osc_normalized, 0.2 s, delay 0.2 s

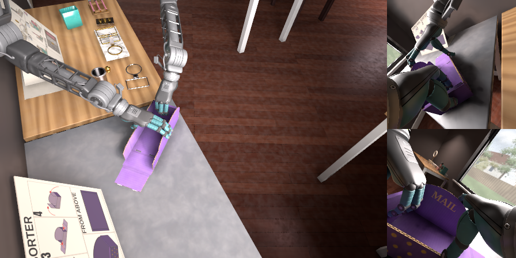R 424 -14 837, 27 22 -94, 73 58 35, 96, tips 15 -37 105, 21 129 107, 4 130 108, -13 131 105. L 319 87 804, 1 0 -100, -64 77 -1, 14, tips 16 -34 124, 20 -63 125, 4 -64 124, -12 -64 121. Base. Camera 924 -209 1607, -46 36 -81, 53 84 7

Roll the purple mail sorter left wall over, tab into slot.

[0.000, 0.000, 0.000, 0.000, 0.000, 0.000, -1.00, 0.000, 0.000, 0.000, 0.000, 0.000, 0.000, 0.000, 0.000, 0.000, 0.000, 0.000, 0.000, 0.002, -0.007, 0.014, -0.140, -0.127, -0.003, 0.99, 0.000, 0.000, 0.000, 0.000, 0.000, 0.000, 0.000, 0.000, 0.000, -0.001, 0.008, -0.004, 0.000, 0.000, 0.000]
